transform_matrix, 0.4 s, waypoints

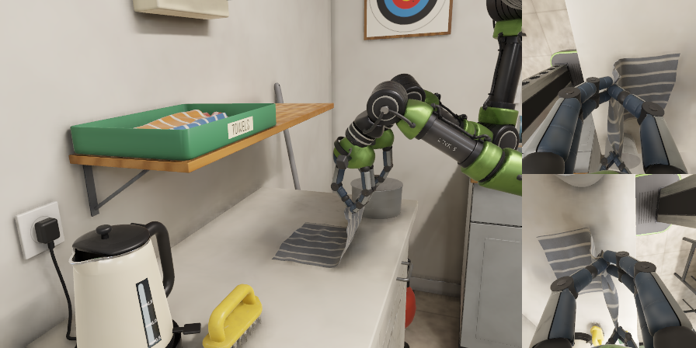R 387 53 160, -1 0 -100, -100 4 1, 0, tips 0 -11 145, 12 1 146, -12 2 147. L 389 261 161, -1 0 -100, 99 -15 -1, 0, tips 0 7 144, 12 -3 146, -12 -3 146. Base. Camera 162 1137 482, 44 -86 -26, -89 -45 -5
right matrix: -0.043 -0.999 -0.007 0.387 -0.999 0.043 -0.001 0.053 0.001 0.007 -1.000 0.160; gripper: 0.000; thumb: 0.000 -0.011 0.145; index: 0.012 0.001 0.146; middle: -0.012 0.002 0.147
left matrix: 0.147 0.989 -0.007 0.389 0.989 -0.147 0.002 0.261 0.001 -0.007 -1.000 0.161; gripper: 0.000; thumb: 0.000 0.007 0.144; index: 0.012 -0.003 0.146; middle: -0.012 -0.003 0.146
base: 0.000 0.000 0.000

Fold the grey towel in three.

right matrix: -0.043 -0.999 -0.008 0.360 -0.999 0.043 -0.001 0.050 0.001 0.008 -1.000 0.125; thumb: 0.000 0.017 0.128; index: 0.012 -0.022 0.133; middle: -0.012 -0.021 0.133
left matrix: 0.146 0.989 -0.007 0.363 0.989 -0.146 0.002 0.258 0.001 -0.007 -1.000 0.126; thumb: 0.000 -0.020 0.128; index: 0.012 0.017 0.134; middle: -0.012 0.020 0.133
